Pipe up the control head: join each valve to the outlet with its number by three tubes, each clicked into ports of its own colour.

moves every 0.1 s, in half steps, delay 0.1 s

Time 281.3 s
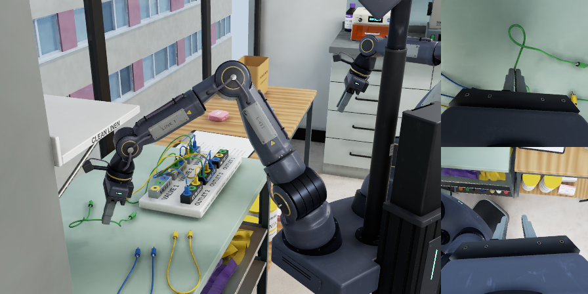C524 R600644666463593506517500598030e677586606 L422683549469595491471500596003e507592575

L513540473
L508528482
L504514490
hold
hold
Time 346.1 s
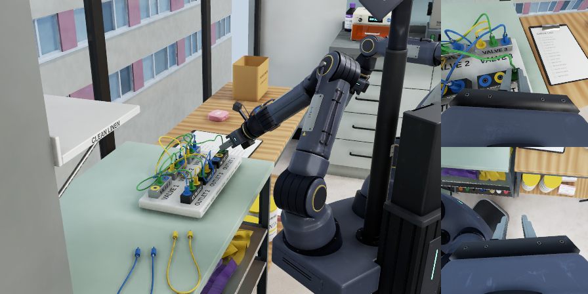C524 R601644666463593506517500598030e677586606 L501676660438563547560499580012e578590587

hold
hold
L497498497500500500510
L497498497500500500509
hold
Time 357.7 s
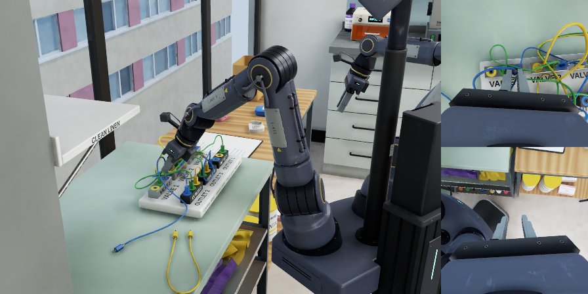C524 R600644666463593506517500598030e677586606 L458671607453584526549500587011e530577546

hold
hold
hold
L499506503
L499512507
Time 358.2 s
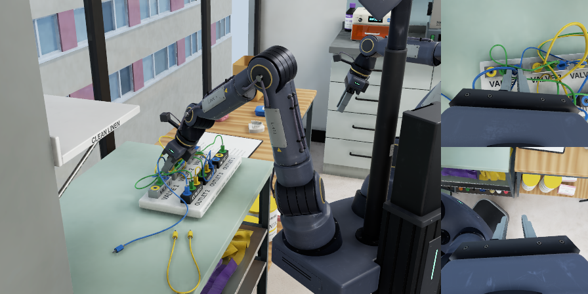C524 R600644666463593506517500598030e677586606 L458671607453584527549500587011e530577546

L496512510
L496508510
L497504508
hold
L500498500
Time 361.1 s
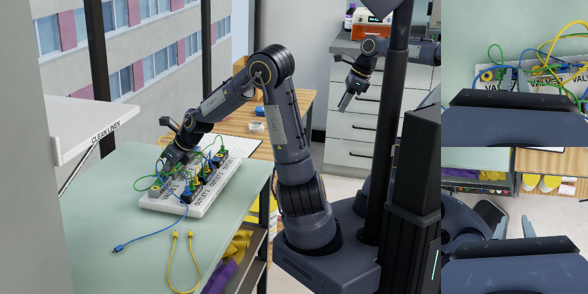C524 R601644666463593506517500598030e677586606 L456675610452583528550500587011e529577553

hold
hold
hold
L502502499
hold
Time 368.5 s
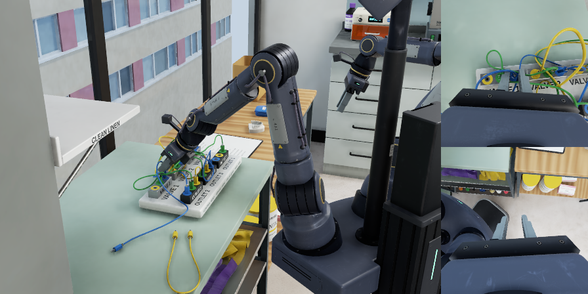C524 R600644666463593506517500598030e677586606 L455672611446578531550500587018e532576553

hold
L500500500500500500482
hold
hold
hold
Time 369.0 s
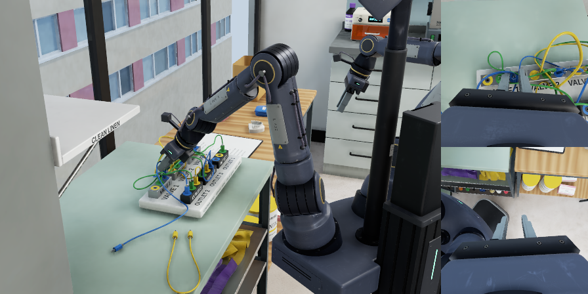C524 R600644666463593506517500598030e677586606 L454671611446578531550500587018e532576552

hold
hold
hold
hold
hold
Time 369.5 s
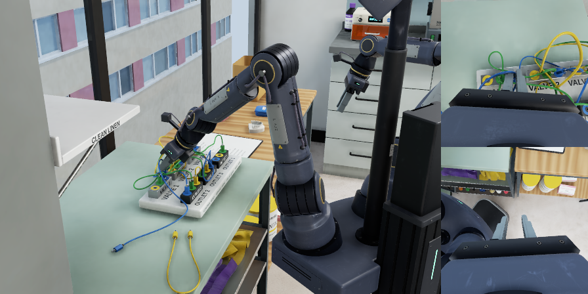C524 R600644666463593506517500598030e677586606 L454671611446578531550500587005e532576552

hold
hold
hold
hold
hold
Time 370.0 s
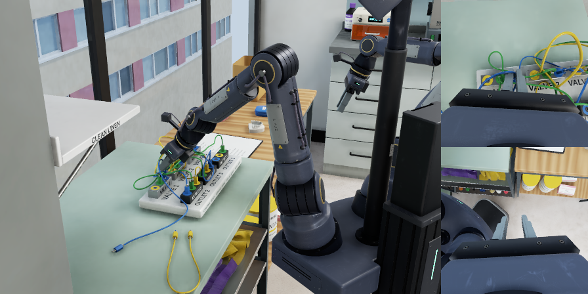C524 R600644666463593506517500598030e677586606 L454671611446578531550500587005e532576553

L503500497502498506500
L505500496506498508500
L505504496
L503512497499500498500
L502518495
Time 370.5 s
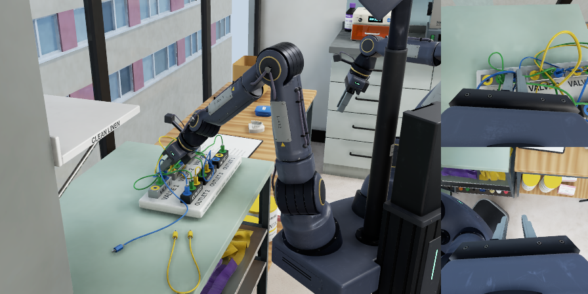C524 R601644666463593506517500598030e677586606 L455671611442575533549500587005e535576556

L502522495498500494500
L502522495
L502520495
hold
hold
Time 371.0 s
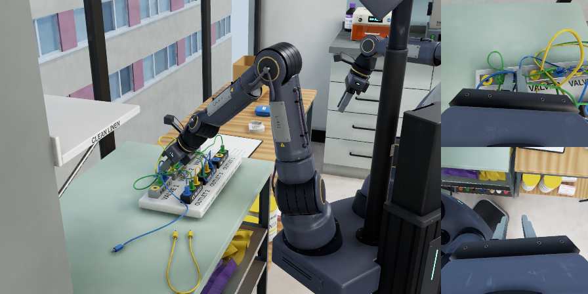C524 R601644666463593506517500598030e677586606 L455672611443575533550499587005e534576556

hold
hold
L503524492496500495500
L503526492495500493500
L503528492
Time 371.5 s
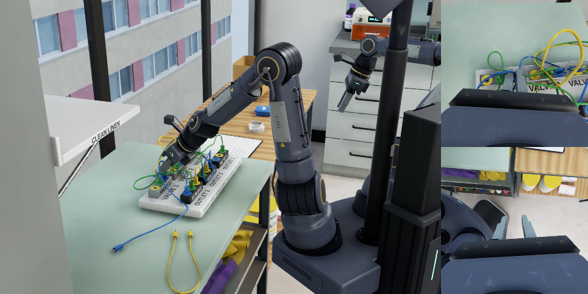C524 R601644666463593506517500598030e677586606 L455672611443575533550500587005e534576556

L503530492
hold
L505530491495498493500
hold
hold
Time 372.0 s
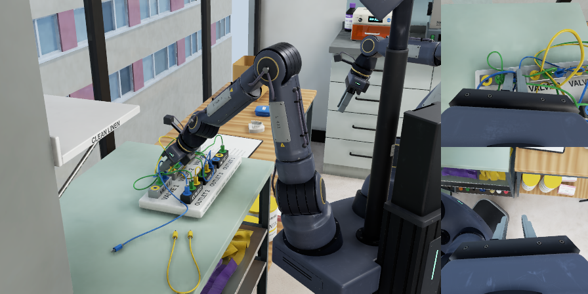C524 R601644666463593506517500598030e677586606 L455672611443575533550499587005e533576556

L505520491496500495500
L504512494497500497500
L504504494497498499500
L504498494
L504496494499500498500
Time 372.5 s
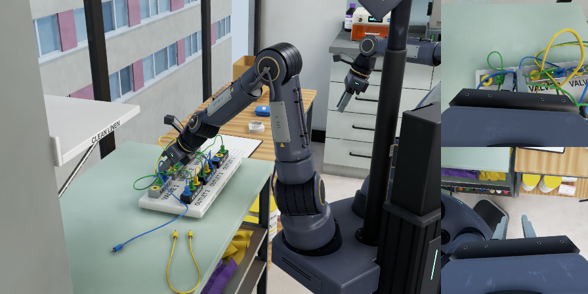C524 R600644666463593506517500598030e677586606 L455672611443575533550500587005e535576556

hold
L505496496500500500500
hold
hold
L501498497500500500500
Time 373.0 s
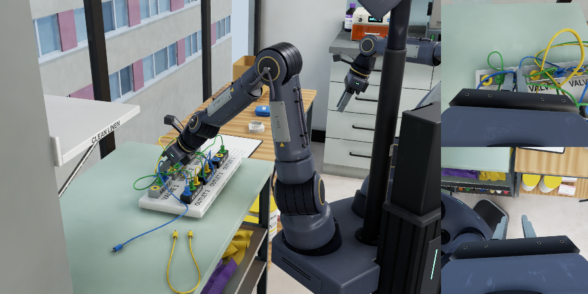C524 R600644666463593506517500598030e677586606 L455672611443575533550500587005e535576556

hold
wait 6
L501498497500500500516
hold
hold
hold
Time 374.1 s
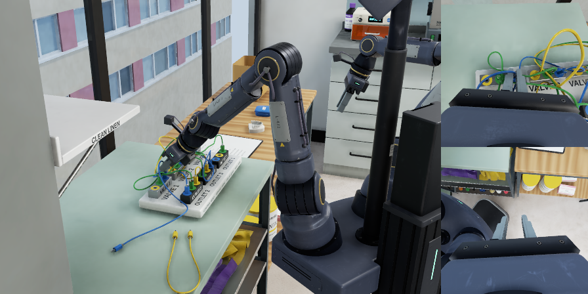C524 R600644666463593506517500598030e677586606 L455672611443575533550500587005e535576556

hold
hold
hold
L508486494
L522464486499500498500
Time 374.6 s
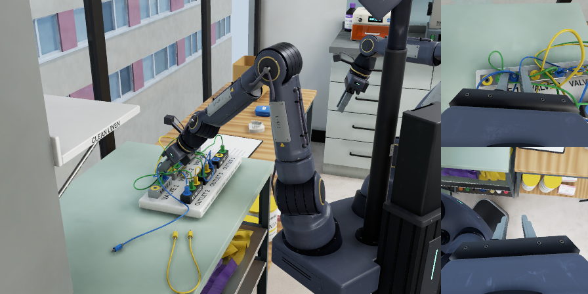C524 R600644666463593506517500598030e677586606 L455672611443575533550500587021e535576556

L531452481495500498500
L530450479489500500500e531496446
L528452478486502504500e544496466
L526450474478504505500e555496486
L520448466459508506500e552496504
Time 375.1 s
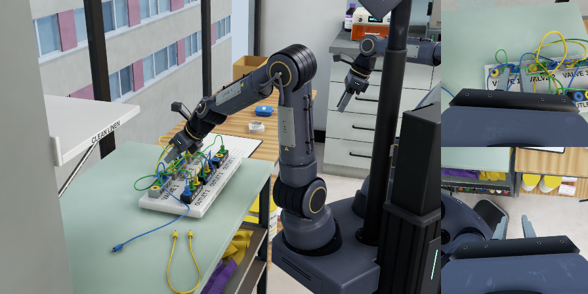C524 R600644666463593506517500598030e677586606 L461661606443577529550505586021e542575542

L511450459445510508500
L500458452438510508500
L488470451438510508507
L479480450438512507500
L475488450438512507500
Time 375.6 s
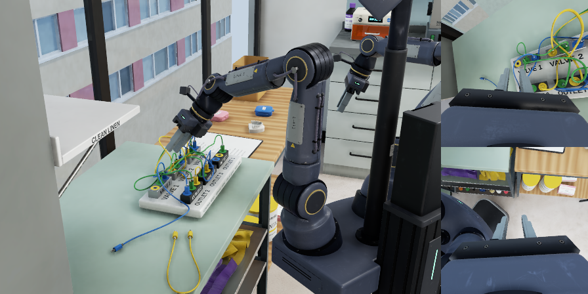C524 R601644666463593506517500598030e677586606 L463649595439579496556547568021e551574547

L475496450440514506500
L473504446440516501500
L468510440443520493500
L465516432448524485500
L466524430455526475500
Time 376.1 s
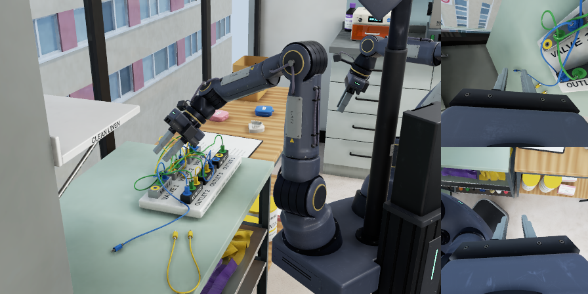C524 R601644666463593506517500598030e677586606 L455649581434566463562575522028e549575560

L465530428458526468500
L466534430461526464500
L466536430463528463500
L465538428461528464500
L466542430462528466500
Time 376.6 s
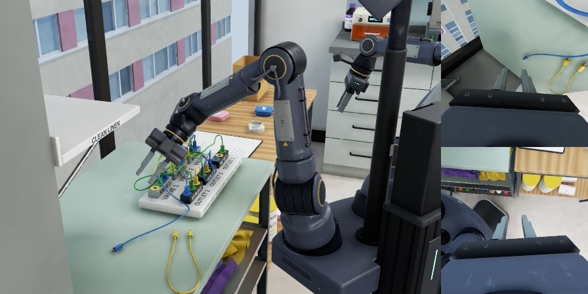C524 R600644666463593506517500598030e677586606 L446658561443567452582553477028e536576556

L467548431465526467500
L466556430465526467500
L467562436466524471500
L472566442471520473500
L480556463482512482500
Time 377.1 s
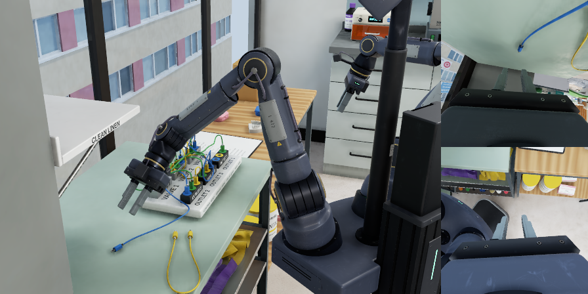C524 R600644666463593506517500598030e677586606 L436672543451565442582512445028e522581567

L490542480490508491500
L499520492
L501504497
L501500497
hold
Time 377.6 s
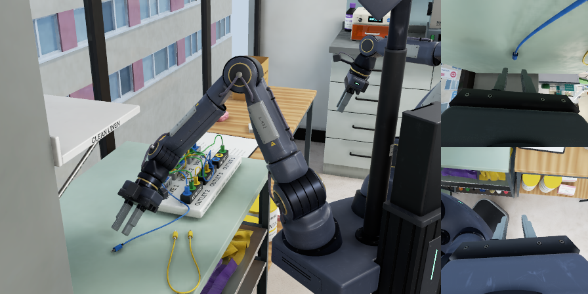C524 R600644666463593506517500598030e677586606 L433681538453564439579500439028e515587574

hold
L497520493
L491542489502502499500
L494550490
L498544494
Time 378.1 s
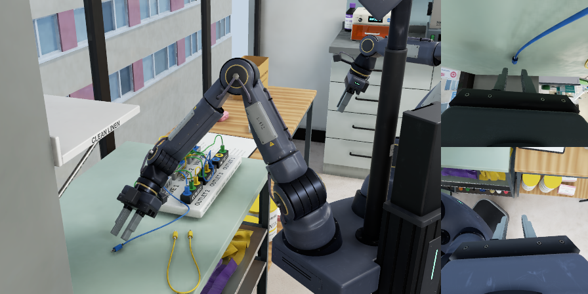C524 R600644666463593506517500598030e677586606 L432686536453564440579500438028e511590577

L502524499
L502506499
hold
L502500499500500500472
hold
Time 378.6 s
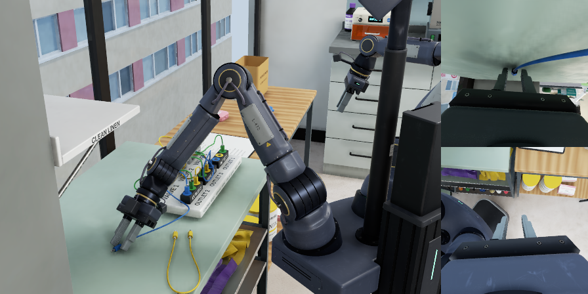C524 R600644666463593506517500598030e677586606 L432692536453564440579500438028e508594582

hold
hold
hold
hold
L501500497
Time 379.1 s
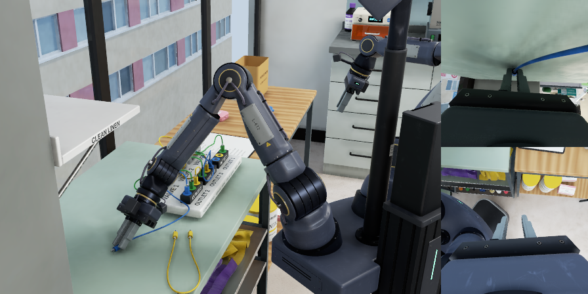C524 R600644666463593506517500598030e677586606 L432692536452564440578500438011e508594582

hold
hold
L503476503503498501500
L508446508507496501500
L510416513516488506500
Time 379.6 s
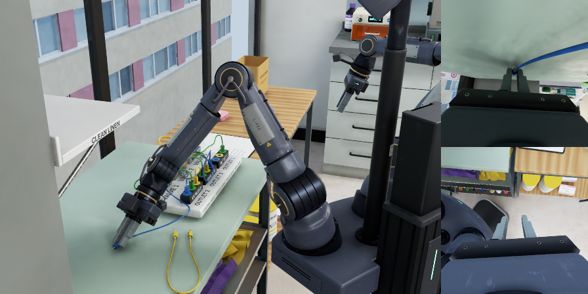C524 R600644666463593506517500598030e677586606 L432689537453565440579501439011e509593581

L515398520524480510500
L521392530529474512500e561450401
L529396538531470513500
L539410551534470514500
L544420560537468515500
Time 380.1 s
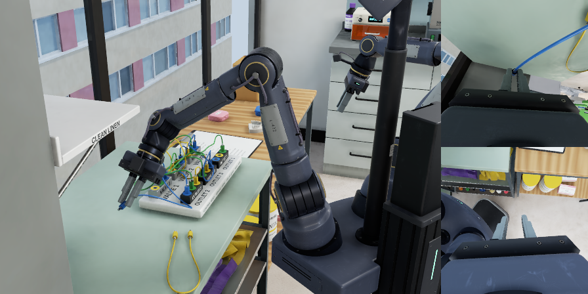C524 R600644666463593506517500598030e677586606 L438662545457575449589523460011e524579555

L549434566538466514500
L554446573538466514500
L558456576538466514500
L561458579540466514500
L561460579540468514500
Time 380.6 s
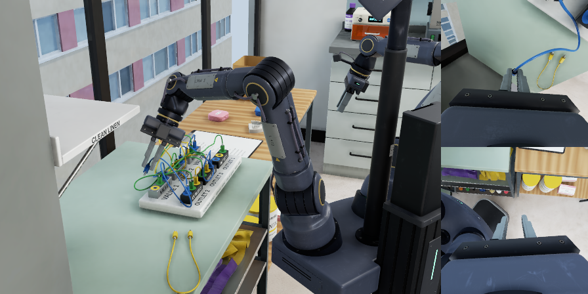C524 R600644666463593506517500598030e677586606 L452647565460585465590543500011e527579529

L563462582540470512500
L565466588540474507500
L567472589541478505500
L569478593540480503500
L569484593540482503500
